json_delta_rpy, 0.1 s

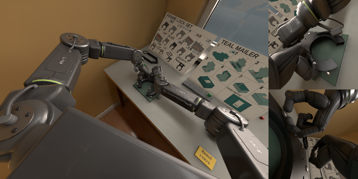R 627 75 837, 69 -10 -72, 59 66 47, 0, tips 14 33 89, 16 42 91, 6 37 57, -8 35 50, -18 34 46. L 533 150 815, -27 12 -95, -49 84 25, 2, tips 15 -27 90, 16 -46 91, 5 -38 54, -8 -35 48, -18 -35 44. Base. Camera 118 29 1368, 49 22 -84, 40 -91 0

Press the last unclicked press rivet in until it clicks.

{"left": {"grip": 0.03, "thumb": {"thumb_x": 0.0, "thumb_y": 2.0, "thumb_z": 0.0}, "index": {"index_x": 0.0, "index_y": -1.0, "index_z": -1.0}}}
